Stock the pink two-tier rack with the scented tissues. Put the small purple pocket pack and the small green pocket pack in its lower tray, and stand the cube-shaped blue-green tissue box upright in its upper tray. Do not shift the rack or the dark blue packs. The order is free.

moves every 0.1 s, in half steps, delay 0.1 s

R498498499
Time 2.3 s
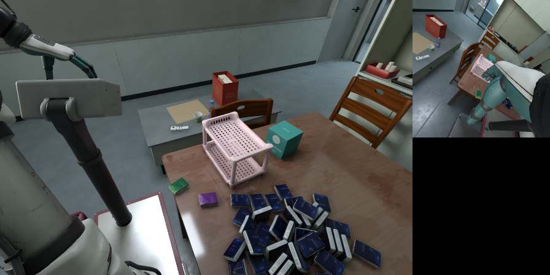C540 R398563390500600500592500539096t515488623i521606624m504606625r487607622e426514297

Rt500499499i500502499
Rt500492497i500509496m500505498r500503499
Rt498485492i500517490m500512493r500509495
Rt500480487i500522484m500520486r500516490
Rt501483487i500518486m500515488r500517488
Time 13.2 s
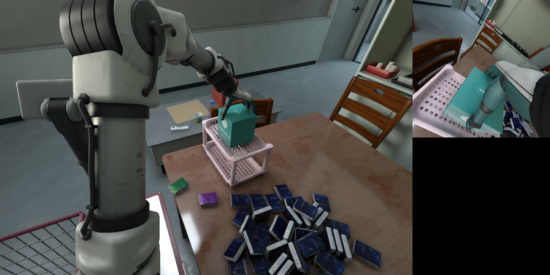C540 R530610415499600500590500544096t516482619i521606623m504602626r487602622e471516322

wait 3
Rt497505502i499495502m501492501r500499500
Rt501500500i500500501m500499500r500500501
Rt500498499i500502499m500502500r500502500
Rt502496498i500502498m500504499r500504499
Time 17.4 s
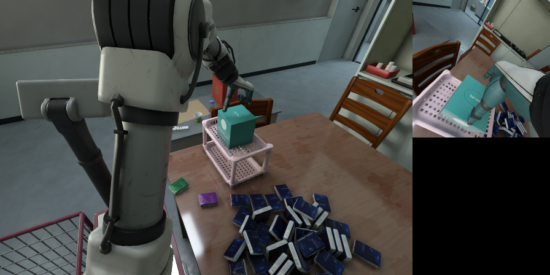C540 R529599413500600499590500543066t515492624i515603625m506544574r490540566e484511312

R472484426481508492500t500503501i500493502m500500497r500501498
R466492414477510491500t500500499i500499500m500500501r501500500
R458500411475510490500m500500501r500500501
R449514409473510490500t500499499
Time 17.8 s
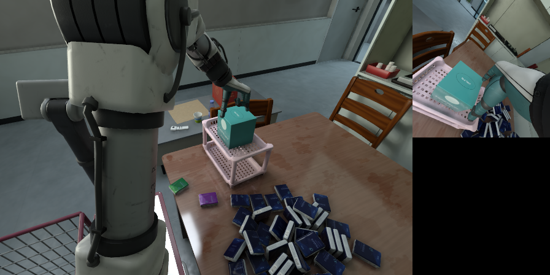C540 R524597396506599485593500537060t515495625i515597626m506543574r490540565e478507304

R445530416471510489500t500499500
R441546425470508491500
R440558437471508492500e489510526
R441568445471508492500
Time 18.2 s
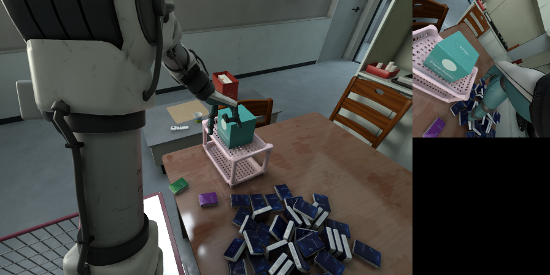C540 R512605379512593465595500531063t515494624i515599625m506544574r490540566e474507305

R445576453471508492500
R446584461473508493500
R452588468475506494500
R460594474475506494500
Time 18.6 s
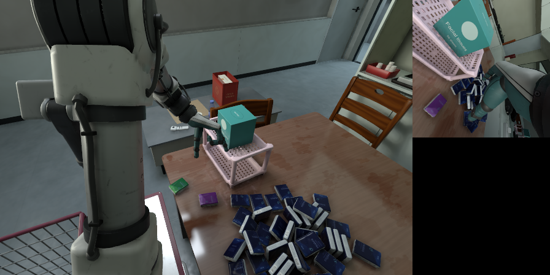C540 R501622368514583446597500526063t515494624i515599625m506544574r490540566e470514318

R466600478475506494500
R479604488476508495500
R492604494476508495500
R506600502476506495500
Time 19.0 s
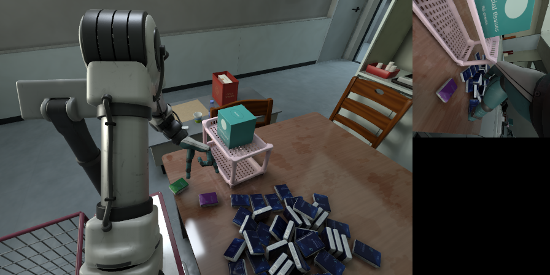C540 R495644364515571431598500521063t515494624i515599625m506544574r490540566e467531338

R517586507481506496500
R521570508485506497500
R518550506490504497500
R509526504
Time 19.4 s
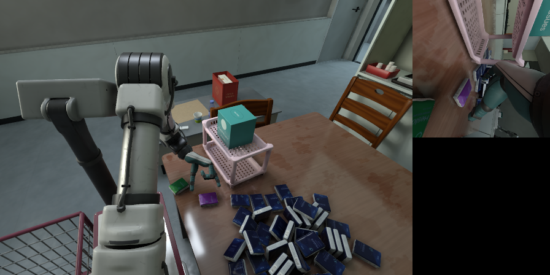C540 R499661365514560421599499516062t515494624i515599625m506544574r490540566e468548351

R504510501
R501498498500500500500
hold
R498496499
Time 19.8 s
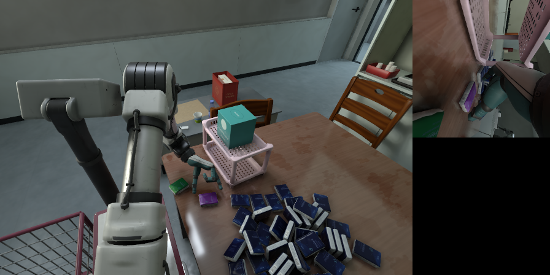C540 R500664366513559420599500516062t515494624i515599625m506544574r490540566e469549352

R499504494
R498514489t500501500i500499500
R500522483t500503501i500496501m500500499r500500499
R501526478t500504501i500494501m500500497r500500497
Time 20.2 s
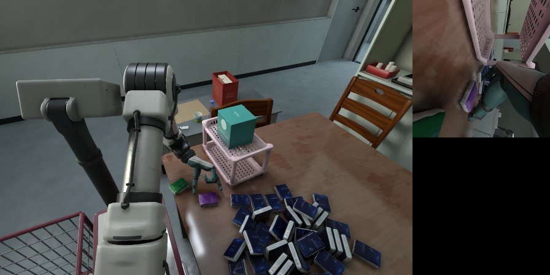C540 R500666364513559420599500516062t515494625i515599625m506544574r490540566e468551352

R500524480t500511500i500488500m500500499r501500500
R499520484500500503500t500509499m500500501r500500501
R501512488t500507499i500492499
R500504493500500500500t500502499
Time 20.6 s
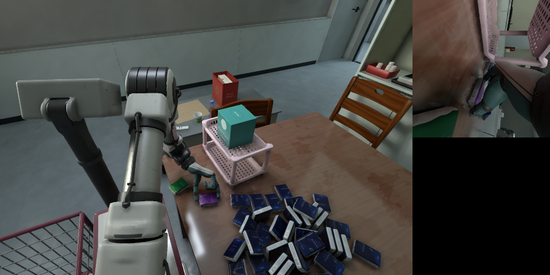C540 R500672361513559420599501516046t515504625i515587626m506543574r490540566e469553354

R500498497t500504500
Rt500501500
Rt500505500i500494500m500500499r500500499
Rm500500497r500500497
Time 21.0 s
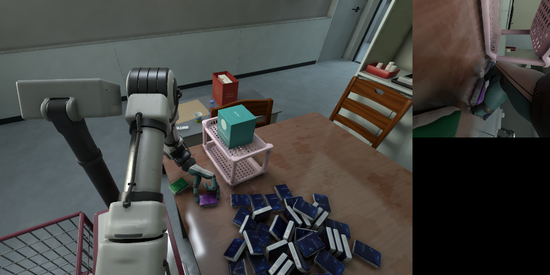C540 R500672361513559420599500516043t515506624i515585625m506544574r490540566e469553354

hold
Rt500505500i500495500m500500497r500500497
R498498499m500500497r500501498
Rt500503500i500497500
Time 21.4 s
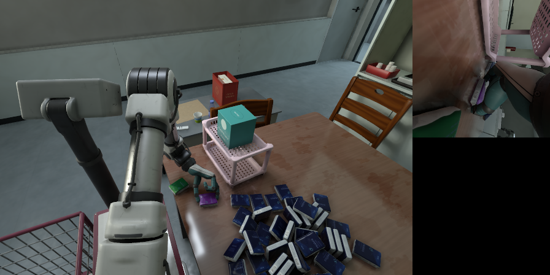C540 R500672361513559420599500516039t515508624i515581625m506544570r490541562e469553354

Rm500500499
Rm500500501r500500501
R498496499500498500500t500502500i500498500m500500502
R498488503500492500500
R499480509500484500500m500500502r500499501
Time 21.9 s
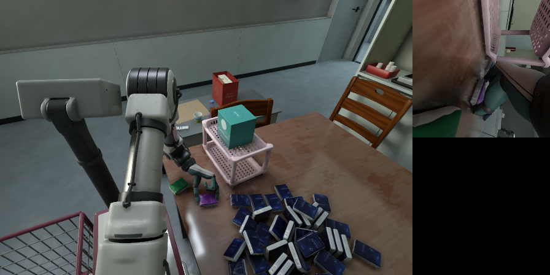C540 R500671361515558420598501519039t515508624i515581625m506544571r490541563e468552353

R498474516500474500500t500502500r500499501
R499470519500468500500i500499500e489474485
R498470523500464500500t500501500m500500501r500500501e499474484
R499472529501462498500e505476486
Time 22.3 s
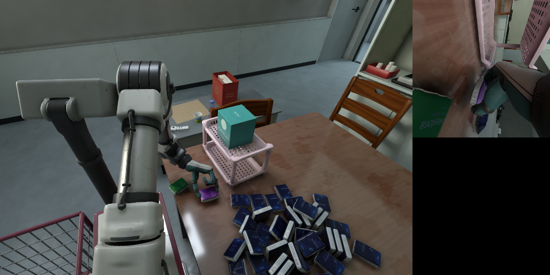C540 R501666366532558425592501540040t515508624i515582625m506544572r490540564e466547350

R499478532500462497500e508482489
R501482533498462499500e504484491
R501484536498462499500e506486492
R500486537498462499500e506488492
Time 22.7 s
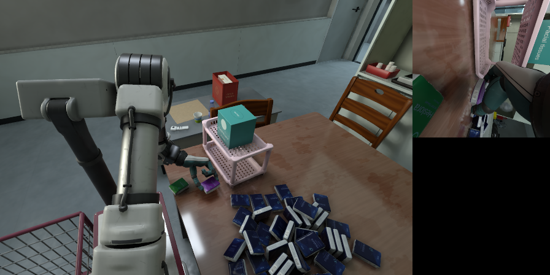C540 R502662374553557437577500564040t515507624i515582625m506544573r490540564e467543348

R504488540500462500500
R504492540501462498500
R504494540500462497500r500500501e508494496
R505494541498462499500
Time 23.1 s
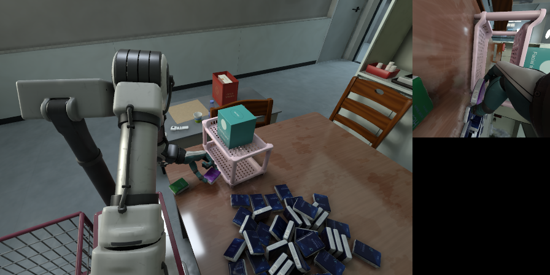C540 R503661384569556454555500583040t515507624i515582625m506544573r490540565e467542347

R510496541500462500500
R508498543501462498500
R511500543501462498500
R514500545501462498500
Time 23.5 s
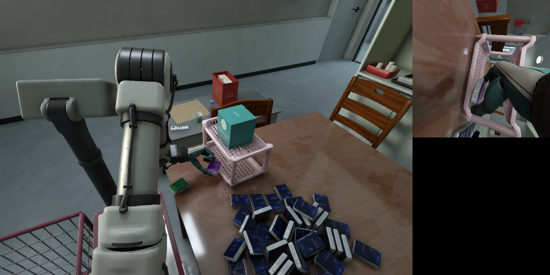C540 R506661394580555475529500596041t515507624i515582625m506544573r490540565e469541346

R519502546502462501500
R521504547502462501500
R522506548502462501500
R522508548500462503500
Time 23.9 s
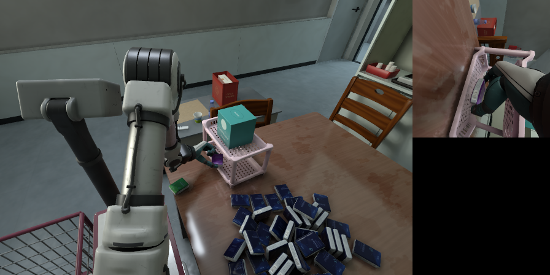C540 R510662406583555499502500600041t515507624i515582625m506544573r490540565e475541346

R523512544500462503500e560512502
R522518538500466503500
R518524533500468503500
R510524527499472504500
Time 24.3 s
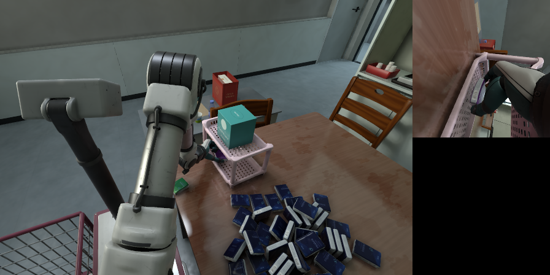C540 R515666416580557519476501597041t515507624i515582625m506544573r490540565e486544347

R508522520499478504500
R505516514500484503500
R502508504
R500500500502498501500
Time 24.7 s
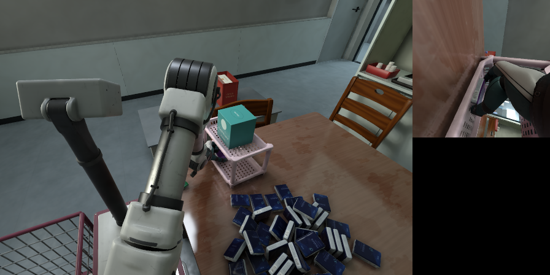C540 R516671419576559529464500593041t515507624i515582625m506544573r490540565e492547348

hold
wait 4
Rt500501500i501500500
Rt500497500i500506500m500500501
Rt500494500i500510500r500500501
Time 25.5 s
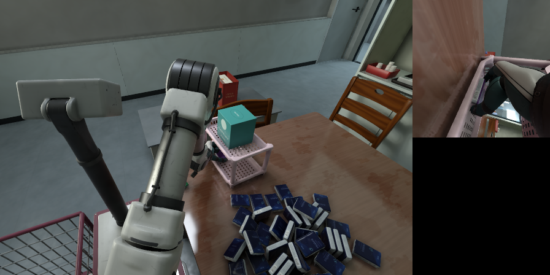C540 R516671419576559529465500593042t515506624i515584625m506544573r490540565e492548348

Rt500493500i500510500m500500501
Rm500500501
hold
hold
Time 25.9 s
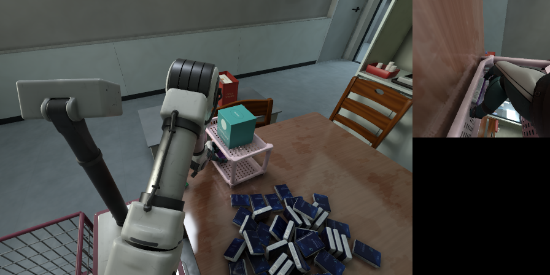C540 R516671419576559529464500593054t515499624i515594625m506544574r490540566e492548348

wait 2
R491486496500506500500t500498500i500502500
R481476492500514500500
R472470487500518500500
R468470482500522500500
R463470473500526500500
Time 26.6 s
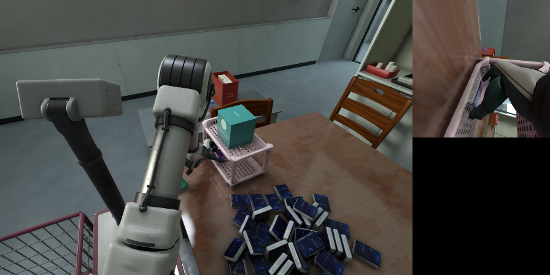C540 R512666417578559521474500597057t515498624i515596625m506544574r490540566e485543347

R457472467501530498500t501496500i500504500e437480494
R452478461500532497500
R446482456498536499500t500497500
R441486452500538500500
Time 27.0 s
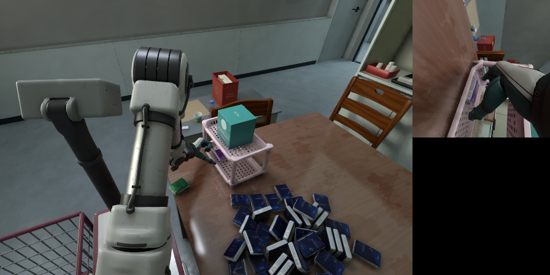C540 R503662409581559503497500600063t515494624i515600625m506544574r490540566e472540345

R438492453500538500500e465506504
R438496453498536499500e492516511
R438498453498536499500e510524517
R438500453500536500500e514532522
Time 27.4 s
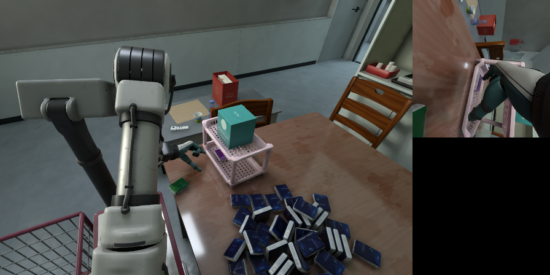C540 R489660398579559481524500597063t515494624i515600625m506544574r490540566e469542347

R440502454500538500500e504534522
R440504454498538499500e494536523
R438506456498536499500e492538524
R443508459500534500500e498540523
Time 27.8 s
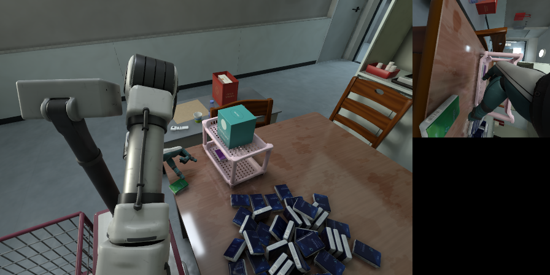C540 R476662387570559460549500587063t515494624i515600625m506544574r490540566e469550352

R452508463500530500500e498536520
R462506470500522500500e492526514
R474504479500516500500
R487502488
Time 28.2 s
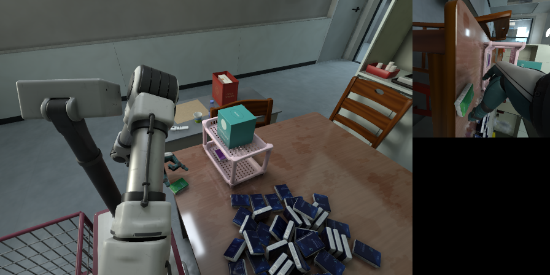C540 R466664380561559448565500576063t515494624i515600625m506544574r490540566e467555355

hold
hold
hold
R504506495
R509518491t500502500i500498500
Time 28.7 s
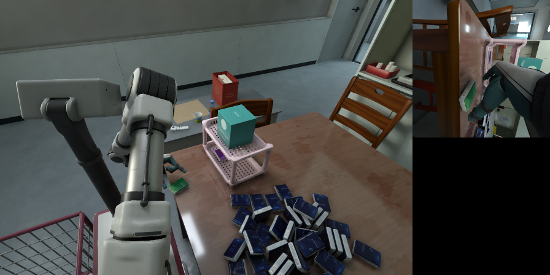C540 R466665379560559446567500575063t515494624i515600625m506544574r490540566e467556355

R512526487t500506501i500495501m500500499r500500499
R512526487500500497500t500505500i500496500m501500500r501500500
R511522488t500512500i500489500m500500501
R510518490500500500500m500500501
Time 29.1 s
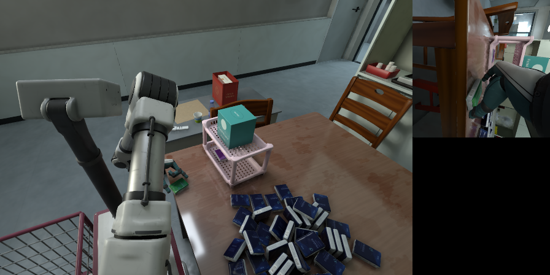C540 R468671377561558446567500575053t515501625i515593626m507543574r490540566e467559357

R505508494t500506500i500495500
Rt500504500i500497500m500500498r499500499
Rt500504500i500497500m500500497r499500497
Rm500500497
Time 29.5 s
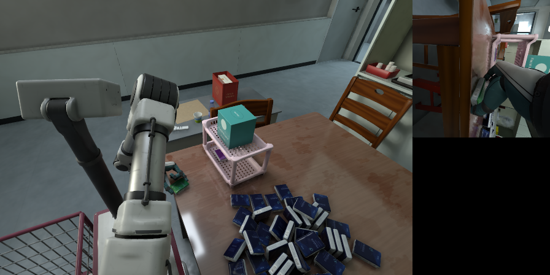C540 R469672376560558446567500575043t515507625i515587626m506544573r490540565e467560357

Rt500504500i500497500m500500497r500500497
Ri500497500m500500497r500501497
Rt500504500i500496500m500500497
hold
Rt500504500
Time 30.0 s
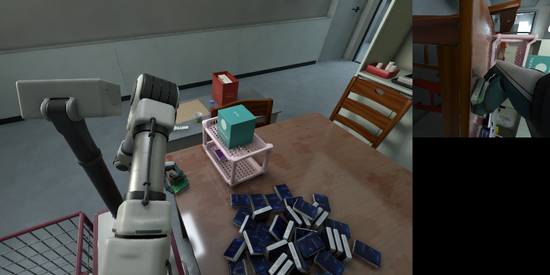C540 R469672376560558446567500575040t515509624i515585626m506544569r490541561e467560357

Ri500496500
R501496498
R507486500500494500500t500504500
R515474503500484500500t501504500
R530464507500476497500
R545460510500470497500e529456477
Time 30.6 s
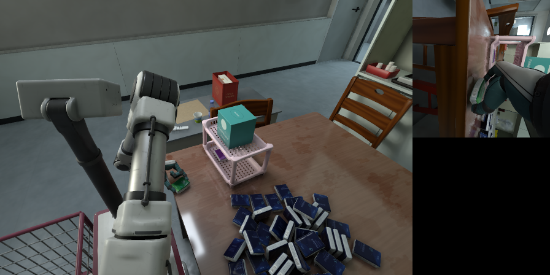C540 R472669377565558451561500580038t515510624i515584626m506544569r490541561e469555355

R559464513498466496500t500502500i500498500
R572472517498462496500m500500501r500500501
R579480520498462496500t500501500i500499500m500500502r500499502
R588486522500462497500
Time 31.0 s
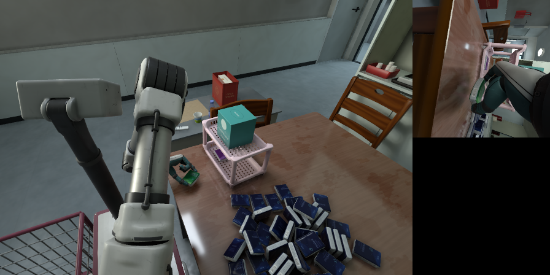C540 R486662381577556469538500593038t515510625i515584626m506544569r490541561e478545349

R590492523500464497500m500500502r500499502
R595496526500464497500
R589500527501466498500t500503500i500498500
R586504528502468501500i500497500
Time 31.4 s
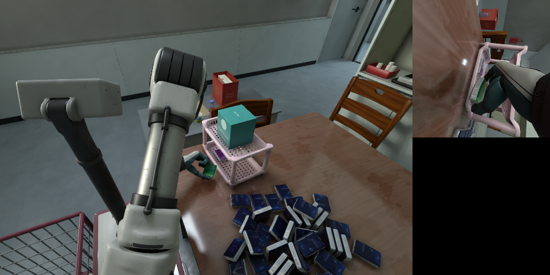C540 R506661388584554490512500599039t515510625i515585625m506544571r490540563e490541344

R576508525500472503500t500504500i500496500m500500499r500501499
R567512524500474503500
R553520519501476506500t500503500i501498500
R541526515501480506500t500502500
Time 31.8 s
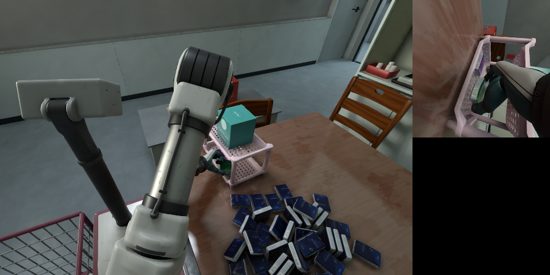C540 R522664394583555507492500600038t515511625i515584625m506544570r490541563e502542341

R527530510501484506500
R515526506501486506500t500501500i500499500m500500501r500500501
R507516500
Rr500499501
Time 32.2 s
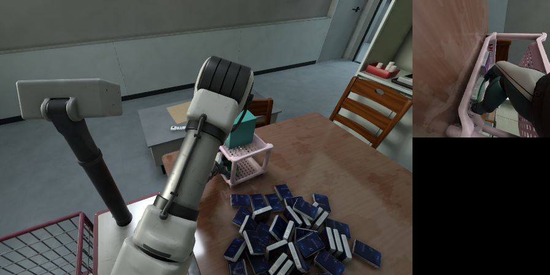C540 R528670397580558516480500598039t515510625i515585625m506543571r490541563e509546341

R497498500500498500500m500500501
hold
Rt500503500i500497500
Rt500504500i500496500m500500499
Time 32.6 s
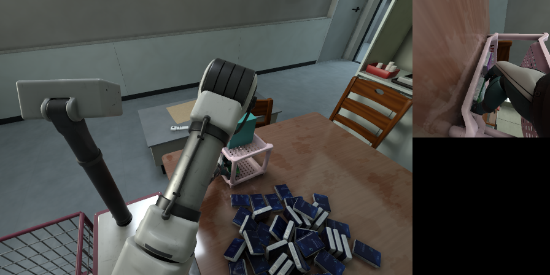C540 R527671397579559517479500598039t515510625i515584625m506543572r490540564e510546341

Rr500501499
Ri500497500
Rt500502500i500498500
Ri500499500
hold
Rt501501500m500500501r500499501
Ri500499500
hold
Rm500500501r500500501
hold
Rt500499500i500501500m500500501
Rt500494500i500505500m500500501r500500501
Rt500491500i500508500m500500502r500500502
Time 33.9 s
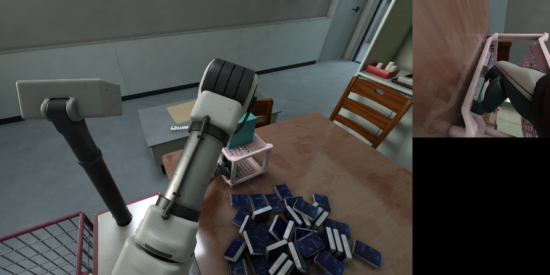C540 R527671397579559517479500598041t515509625i515586625m506543573r490540564e510546341

Rt500491500i500507500
hold
R497496500t500496500i500504500
R488486499501504498500
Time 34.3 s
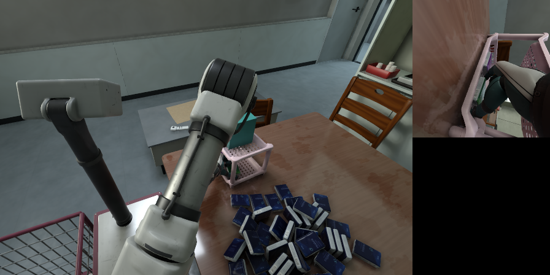C540 R527671397579559517479500598054t515499625i515594625m506543574r490540566e509546341

R478474496500508497500
R466470493500512497500
R457470488500514497500t500495500i500505500
R444470485500516497500t500490498i500509498
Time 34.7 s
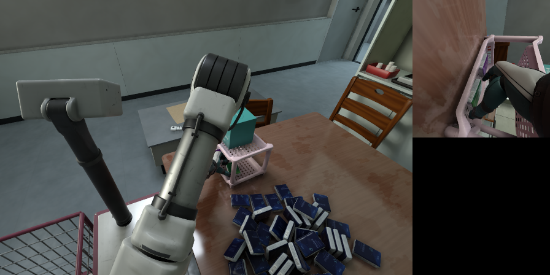C540 R522666396581558512486500599057t515498625i515597625m506543574r490540566e503542341

R432470481501518498500
R420472474500522500500
R414472472500526500500
R417472475499526502500
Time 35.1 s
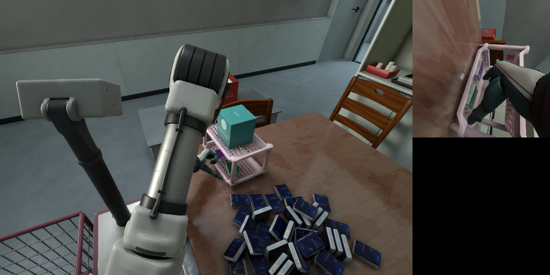C540 R507660391582557500500500600069t514488623i515601625m506543574r490540566e490539342

R428476477500524503500
R441480482500518503500
R461486489500512500500
R480492493500508500500
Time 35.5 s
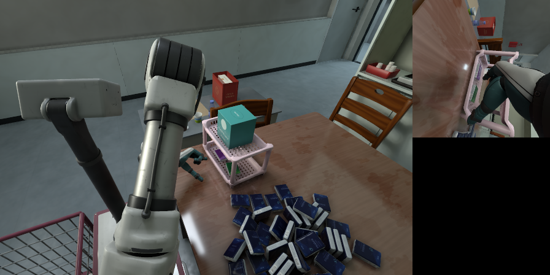C540 R493656386580559487516500599069t515488623i515601625m506543574r490540566e482537342

hold
hold
hold
hold
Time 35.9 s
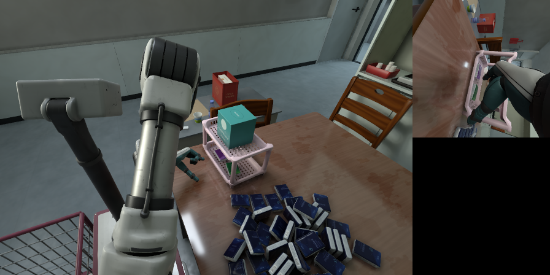C540 R491656385580559485518500598069t515488623i515601625m506543574r490540566e482537342

hold
hold
hold
hold
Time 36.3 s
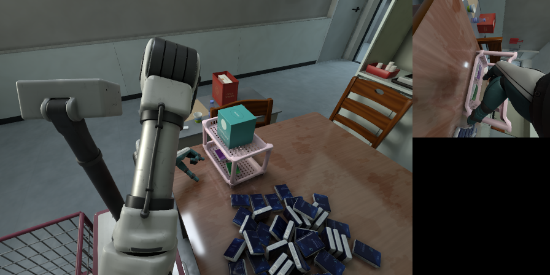C540 R491656385580559485518500598069t515488623i515601625m506543574r490540566e482537343

hold
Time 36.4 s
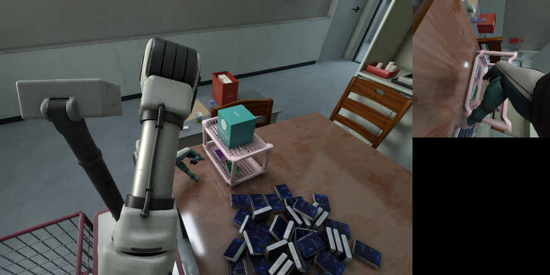C540 R491656385580559485518500598069t515488623i515601625m506543574r490540566e482537343

hold
hold
hold
hold
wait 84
done
